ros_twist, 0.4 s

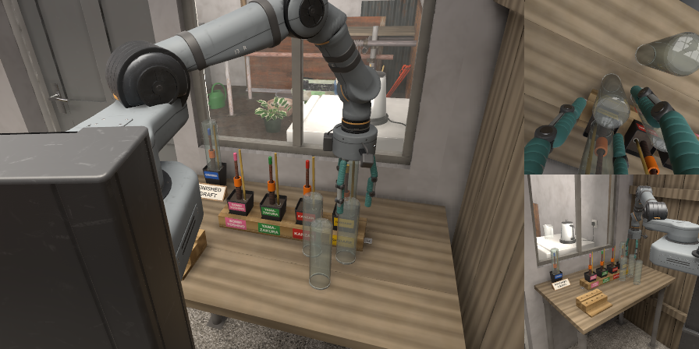R 471 -380 192, 0 0 -100, -79 61 0, 75. Base. Camera -339 -234 723, 87 8 -48, 6 -100 -5

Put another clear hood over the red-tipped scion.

twist: {linear: {x: 0.000, y: 0.000, z: -0.064}, angular: {x: 0.00, y: -0.01, z: 0.00}}
gripper: {position: 0.051}
cmd_vel: {linear: {x: 0.000, y: 0.000}, angular: {z: 0.000}}
